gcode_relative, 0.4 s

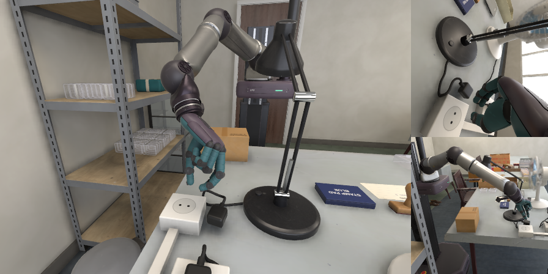R 750 -164 100, 40 -21 -89, 25 96 -12, 17, tips 15 32 124, 24 63 126, 6 63 125, -10 40 64, -21 39 58. Camera 1074 -88 307, -93 -17 -31, -18 98 0

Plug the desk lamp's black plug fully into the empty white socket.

G91 G1 X0.5 Y4.5 Z-0.7 A0.2 B0.5 C-0.4 S35.0
M100 (thumb) 0.0 -13.8 -0.4
M100 (index) 0.0 13.2 -0.6
M100 (middle) -0.3 12.6 -0.3
